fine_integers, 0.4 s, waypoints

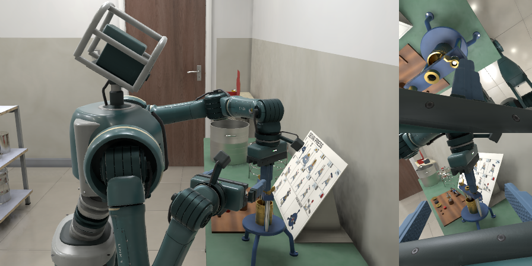R 302 -279 324, 60 80 -7, 80 -61 -3, 110. L 422 -132 240, 1 0 -100, -85 -52 0, 0. Base. Camera 88 -1098 655, 15 96 -26, 99 -15 0
30152,-27888,32364,-17408,-8300,-15971,11000,42248,-13159,24039,-27417,15329,-99,0,0,0,0

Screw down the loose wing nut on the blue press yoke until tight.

30092,-27855,32395,-17408,-8305,-15979,11000,41760,-10950,24228,-27428,15349,56,0,-1,1,0
